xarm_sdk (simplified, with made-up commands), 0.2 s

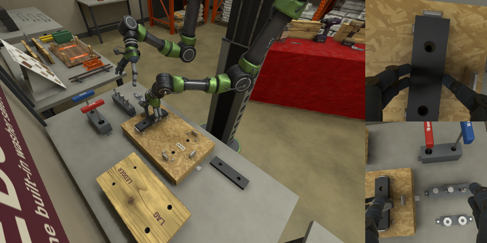R 512 -288 1063, 47 0 -88, 0 -100 0, 126, tips 0 -75 146, 12 74 147, -12 74 147. L 511 -113 893, 24 4 -97, 2 -100 -3, 45, tips 0 32 145, 12 -30 147, -12 -30 146. Base. Camera 834 429 1525, -49 -47 -73, -71 71 2
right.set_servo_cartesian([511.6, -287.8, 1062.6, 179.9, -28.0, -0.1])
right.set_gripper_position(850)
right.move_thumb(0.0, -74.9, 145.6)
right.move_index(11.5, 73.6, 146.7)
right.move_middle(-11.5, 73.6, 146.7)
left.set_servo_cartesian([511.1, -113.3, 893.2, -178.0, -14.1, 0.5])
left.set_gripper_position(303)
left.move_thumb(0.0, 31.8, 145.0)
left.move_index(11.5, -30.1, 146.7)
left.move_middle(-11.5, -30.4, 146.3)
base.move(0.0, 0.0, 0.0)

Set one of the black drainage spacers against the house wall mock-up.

right.set_servo_cartesian([511.6, -287.7, 1062.7, 179.9, -28.0, -0.1])
left.set_servo_cartesian([510.8, -112.7, 877.8, -177.8, -14.5, 0.7])
left.set_gripper_position(202)
left.move_thumb(0.0, 20.2, 142.5)
left.move_index(11.5, -18.8, 144.5)
left.move_middle(-11.5, -19.5, 144.2)
